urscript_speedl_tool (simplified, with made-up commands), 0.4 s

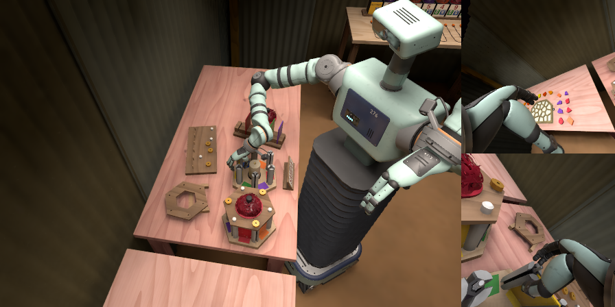R 1 992 781, 0 100 0, -99 0 -12, 40, tips 13 13 104, 20 65 105, 6 65 105. L 270 458 287, 0 100 0, 90 0 44, 81, tips 13 10 103, 18 -89 104, 3 -90 105. Base. Camera 1987, -3 76 66, 100 3 0

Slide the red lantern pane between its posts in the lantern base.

right: speedl(in_tool([0.000, 0.000, -0.109, 0.00, 0.00, 0.00]), a=5)
right: rq_move(128)
right: set_thumb([0.000, 0.000, 0.000])
right: set_index([0.000, 0.000, 0.000])
right: set_middle([0.000, 0.000, 0.000])
left: speedl(in_tool([0.000, 0.000, 0.000, 0.00, 0.00, 0.00]), a=5)
left: rq_move(0)
left: set_thumb([0.000, 0.000, 0.000])
left: set_index([0.000, 0.000, 0.000])
left: set_middle([0.000, 0.000, 0.000])
set_base([0.000, 0.000, 0.000])
